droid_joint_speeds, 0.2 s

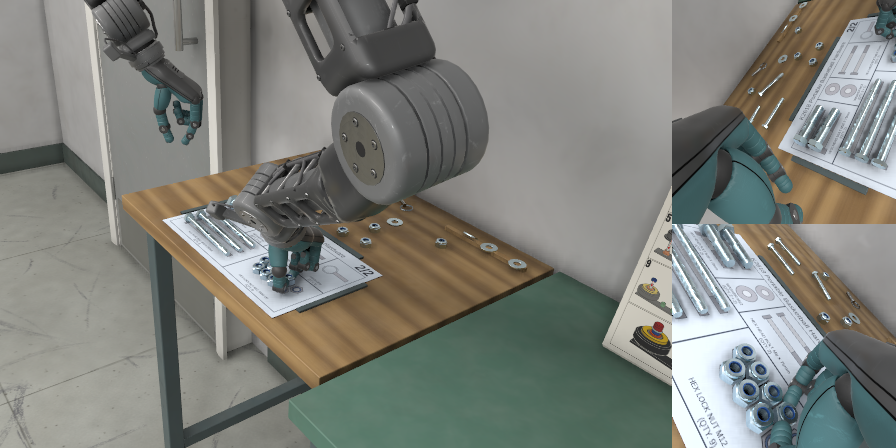R joints 6 48 -85 109 -31 -44 77, 197 -112 -1, 0 1 -100, 85 52 0, 7, tips 18 31 106, 18 61 108, 7 45 63, -10 43 55. L joints -11 83 -63 137 -17 -37 69, 182 246 129, -8 5 -100, -84 54 10, 4, tips 15 -33 124, 16 -61 126, 6 -44 74, -10 -40 66. Torso joints 530. Base. Camera -296 -847 568, 55 70 -46, 80 -59 5

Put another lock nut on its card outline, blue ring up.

[0.00, 0.02, 0.00, 0.05, 0.02, -0.02, -0.02, 0.89, -0.002, -0.025, 0.005, -0.009, 0.026, 0.005, 0.000, 0.000, 0.000, 0.000, 0.000, 0.000, 0.00, 0.00, 0.00, 0.00, 0.00, 0.00, 0.00, 0.95, 0.000, 0.000, 0.000, 0.000, 0.000, 0.000, 0.000, 0.000, 0.000, 0.000, 0.000, 0.000, 0.000, 0.000, 0.000, 0.00]
